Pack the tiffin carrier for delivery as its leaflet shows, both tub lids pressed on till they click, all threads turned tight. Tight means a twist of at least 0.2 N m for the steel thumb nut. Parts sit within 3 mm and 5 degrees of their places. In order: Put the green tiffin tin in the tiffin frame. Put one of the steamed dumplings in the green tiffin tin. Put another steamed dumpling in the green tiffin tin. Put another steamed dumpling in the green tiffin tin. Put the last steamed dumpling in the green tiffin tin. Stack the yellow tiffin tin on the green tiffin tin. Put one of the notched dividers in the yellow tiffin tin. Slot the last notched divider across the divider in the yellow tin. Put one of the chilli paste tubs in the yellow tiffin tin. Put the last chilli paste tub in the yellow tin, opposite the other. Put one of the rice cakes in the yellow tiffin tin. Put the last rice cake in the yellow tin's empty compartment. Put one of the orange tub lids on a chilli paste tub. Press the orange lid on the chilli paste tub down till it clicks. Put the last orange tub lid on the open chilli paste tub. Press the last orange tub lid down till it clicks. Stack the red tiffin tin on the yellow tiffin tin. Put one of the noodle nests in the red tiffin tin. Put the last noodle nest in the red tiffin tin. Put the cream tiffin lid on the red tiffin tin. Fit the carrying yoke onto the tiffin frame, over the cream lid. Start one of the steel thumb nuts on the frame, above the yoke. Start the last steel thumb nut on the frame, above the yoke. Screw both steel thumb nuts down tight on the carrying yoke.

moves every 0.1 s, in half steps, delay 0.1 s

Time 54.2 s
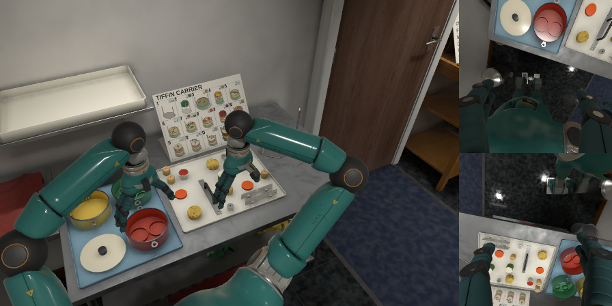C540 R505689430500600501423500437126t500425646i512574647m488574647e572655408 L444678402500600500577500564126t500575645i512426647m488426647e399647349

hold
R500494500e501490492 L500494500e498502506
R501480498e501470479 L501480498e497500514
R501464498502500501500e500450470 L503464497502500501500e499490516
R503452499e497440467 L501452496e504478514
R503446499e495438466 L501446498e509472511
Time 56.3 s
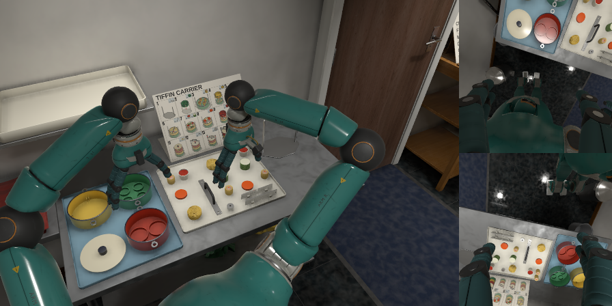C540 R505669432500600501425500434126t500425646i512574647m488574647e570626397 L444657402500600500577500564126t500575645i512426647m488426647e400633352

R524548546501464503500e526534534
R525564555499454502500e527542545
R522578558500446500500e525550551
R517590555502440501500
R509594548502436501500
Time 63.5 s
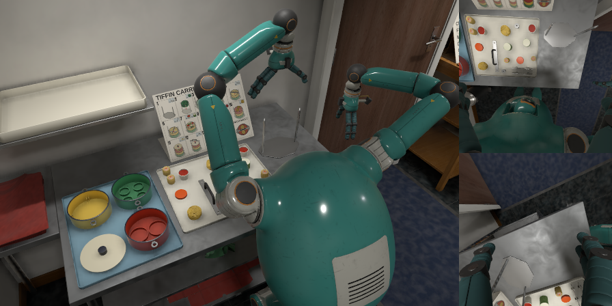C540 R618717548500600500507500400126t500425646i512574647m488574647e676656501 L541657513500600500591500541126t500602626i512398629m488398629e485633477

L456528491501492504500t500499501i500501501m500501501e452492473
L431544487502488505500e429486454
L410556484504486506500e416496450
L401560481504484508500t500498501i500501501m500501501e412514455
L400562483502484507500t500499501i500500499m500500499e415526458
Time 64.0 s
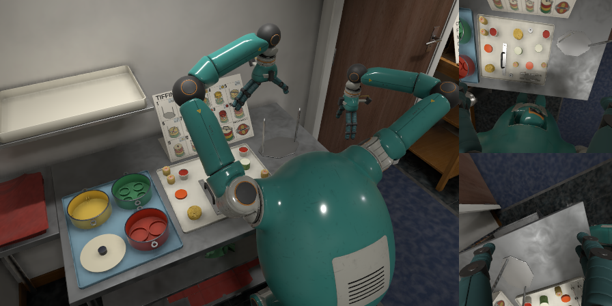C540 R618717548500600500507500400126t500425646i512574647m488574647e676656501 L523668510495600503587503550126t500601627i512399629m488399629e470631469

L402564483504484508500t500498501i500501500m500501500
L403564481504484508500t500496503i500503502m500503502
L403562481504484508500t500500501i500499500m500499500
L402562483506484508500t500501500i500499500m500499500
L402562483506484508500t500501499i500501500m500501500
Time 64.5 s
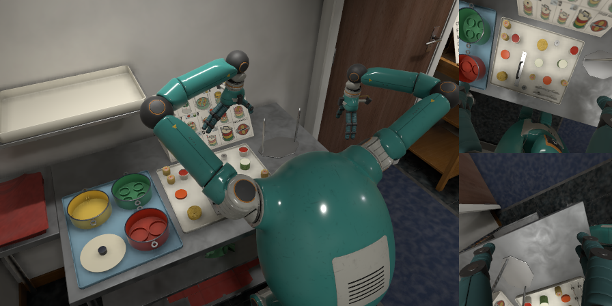C540 R618717548500600500507500400126t500425646i512574647m488574647e676656501 L496685506487599505578507563126t500599629i512400631m488400631e448640456

L403562481506484508500t500499500i500499499m500499499e447532438
L403562481506484508500t500498502e454530436
L402562483506484506500t500499500i500501500m500501500e459534435
L402562483506484506500t500499501i500502502m500502502
L403562481508484509500t500496502i500504503m500504503
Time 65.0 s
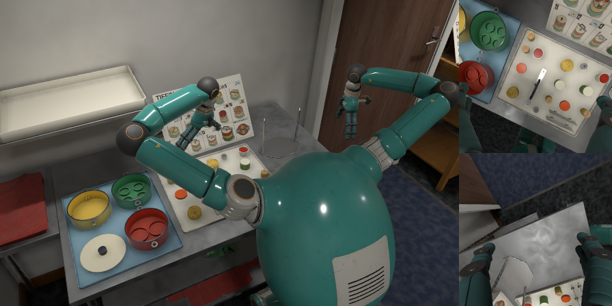C540 R618718548500600500507500400126t500425646i512574647m488574647e676656501 L468703501480598508566508574126t500598629i512401631m488401631e434650439

L403562481508484509500t500500501i500501501m500501501
L402562483508484507500t500498502i500503502m500503502
L402562483508484507500t500501499i500499499m500499499
L402562483508484507500t500496503i500503502m500503502
L402560483508484507500t500499501i500499499m500499499
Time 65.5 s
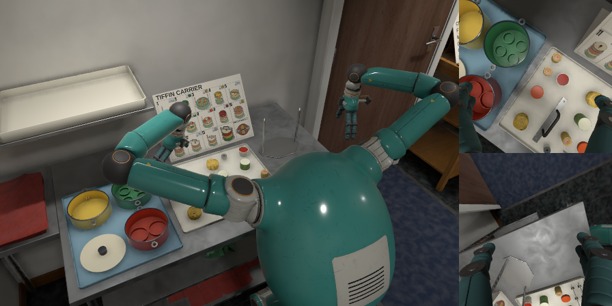C540 R618717548500600500507500400126t500425646i512574647m488574647e676656501 L440720497471595512554506584126t500596631i512403632m488403632e426660422

L400562483508484507500t500497503i500501501m500501501e496514456
L404562484510484508500t500502499i500500499m500500499
L410558486511486506500t500502498i500501500m500501500
L424548487509488505500
L444534489505492504500
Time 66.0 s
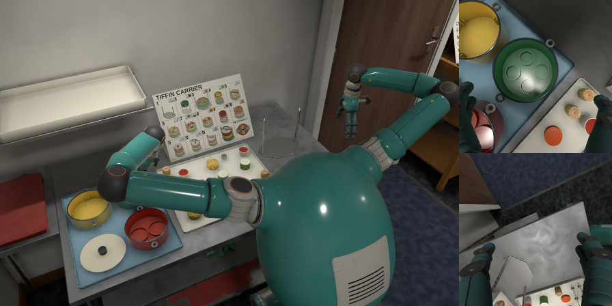C540 R618717548500600500507500400126t500425646i512574647m488574647e676656501 L413737492464592514541502591126t500596631i512404633m488404633e425665412

L468520495503496503500
hold
L500500500
hold
hold
L487516502t500501499
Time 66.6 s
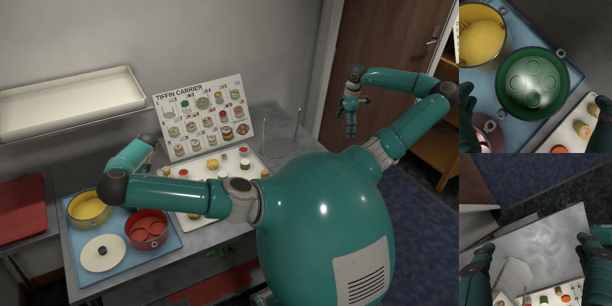C540 R618717548500600500507500400126t500425646i512574647m488574647e676656501 L407741491462591515538500592126t500596630i512405633m488405633e425666410

L473532504500498500500t500498502i500503502m500503502
L473536504t500498502
L480532504t500497503i500505503m500505503
L486528504t500496503
L490522503502500501500t500496503i500503502m500503502
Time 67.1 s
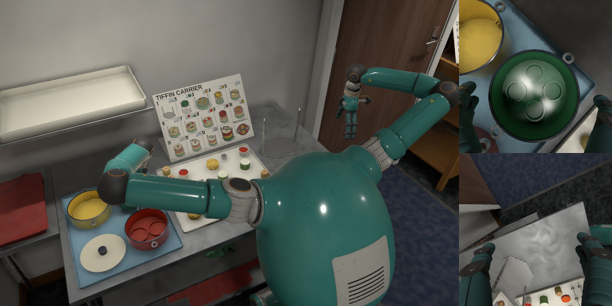C540 R617717548500600500507500400126t500425646i512574647m488574647e676656501 L402748492462591515538500593126t500594632i512408635m488408635e424668413

L495512502t500498502i500501501m500501501
Lt500497502i500504502m500504502
Lt500500501i500501500m500501500
Lt500496503i500504503m500504503
Lt500489508i500510507m500510507
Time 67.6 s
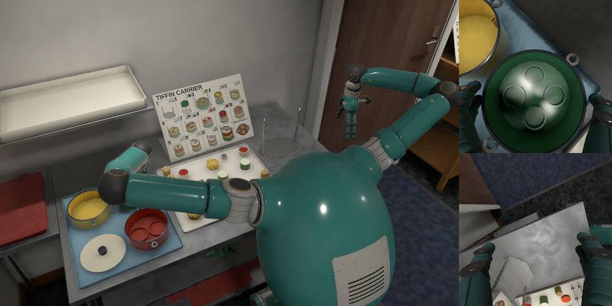C540 R618717548500600500507500400126t500425646i512574647m488574647e676656501 L400751493462591515538500593126t500591636i512412637m488412637e424669414

Lt500486508
Lt500487507i500511507m500511507
Lt500496502i500502501m500504502
L500502500t500486506i500509504m500512505
Lt500475508i500517505m500520507
Lt500471509i500520507m500523508
Lt500471509i500521507m500523508
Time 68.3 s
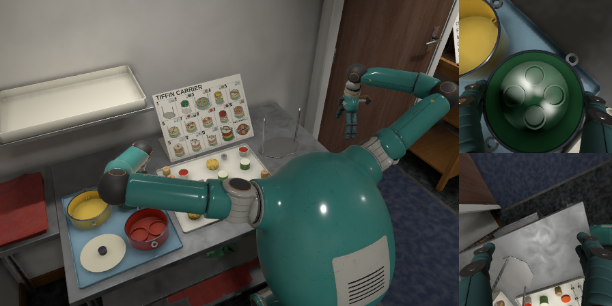C540 R618717548500600500507500400126t500425646i512574647m488574647e676656501 L401751493462591516538500593126t500581642i512420643m488418641e424669414

Lm500523508
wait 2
L500482500
L504462501498502499500
L521456513498508499500
L542462525497514497500
L562458540495522496500e503484528
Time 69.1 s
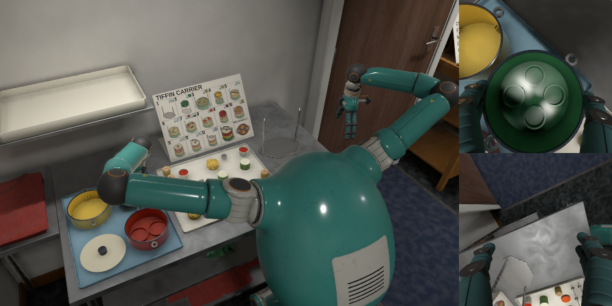C540 R617717548500600500507500400126t500425646i512574647m488574647e676656501 L401746493463591516539500592126t500581642i512420643m488418641e424668413

L580454551491528495500
L588450558491532495500
L588450558493532496500
L588448558493532496500
L590450558494534494500
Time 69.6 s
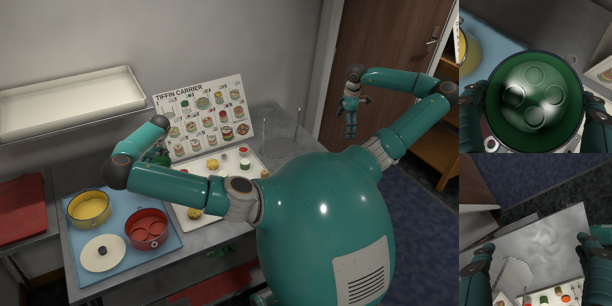C540 R618717548500600500507500400126t500425646i512574647m488574647e676656501 L424732507471594518563504578126t500581642i512420643m488418641e425664424

L589452560496534494500e519480568
L589452562498534495500e523476567
L588456564498532495500
L590458565498532495500
L589462567498534493500
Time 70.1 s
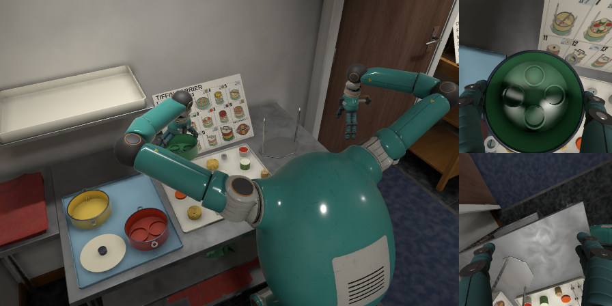C540 R618717548500600500507500400126t500425646i512574647m488574647e676657501 L450719524482596522584504554126t500581642i512420643m488418641e431660442

L589466568500534494500
L588468570502534494500
L590470571502534494500e550490570
L590472569504534495500t500473509m500524509
L591472567506534496500
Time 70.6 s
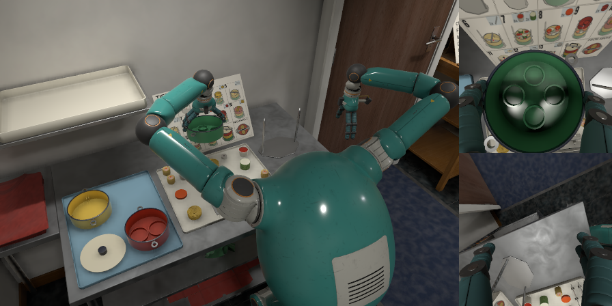C540 R617717548500600500507500400126t500425646i512574647m488574647e676656501 L475710543495597524597499524126t500581642i512420643m488418641e443658463

L594474566505534498500
L594472564505536498500
L597472561507536498500
L596472558507536498500
L598476559510536497500
